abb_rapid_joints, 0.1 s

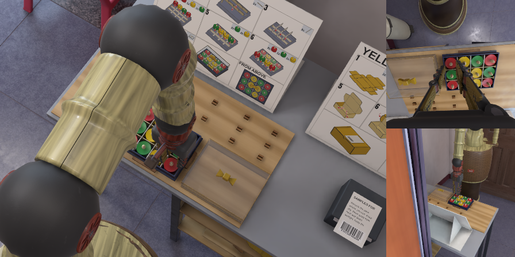R joints 15 19 58 95 1 7 6, 421 -101 72, 1 0 -100, 38 93 0, 30. Torso joints 406. Camera 2 -177 1347, 37 3 -93, 20 -98 5
MoveAbsJ [14.7,19.3,58.3,94.9,1.4,6.7,6.0], vmax, fine, tool0;
g_MoveTo 29.7;
Set_torso [406.0];

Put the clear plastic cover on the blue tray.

MoveAbsJ [17.2,16.5,56.7,97.1,0.3,9.0,19.7], vmax, fine, tool0;
g_MoveTo 29.6;
